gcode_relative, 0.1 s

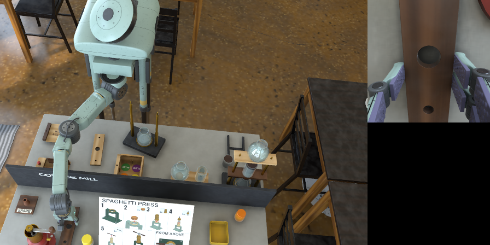R 910 -105 28, -1 0 -100, 2 -100 0, 55. Base. Camera 1469 347 1730, -58 3 -81, -7 99 8

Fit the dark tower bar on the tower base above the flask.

G91 G1 X-11.4 Y-0.4 Z14.6 A0.0 B0.0 C0.0 S44.1
